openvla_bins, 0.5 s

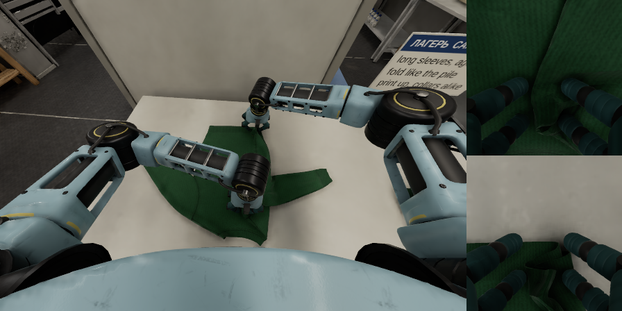R 93 -132 669, 3 22 98, 100 7 -5, 34, tips 19 -26 131, 19 24 131, -19 24 131, -19 -25 131. L 36 157 498, 0 54 84, 100 7 -4, 27, tips 18 22 131, 19 -21 131, -19 -21 131, -19 21 131. Base. Head 0 57. Camera 527, 0 -54 -84

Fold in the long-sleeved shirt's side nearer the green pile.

123 128 128 128 128 128 39 128 132 128 128 125 129 128 125 129 128 131 129 130 128 128 128 128 128 0 128 115 124 128 145 121 128 146 121 128 111 121 128 128 128 128 128
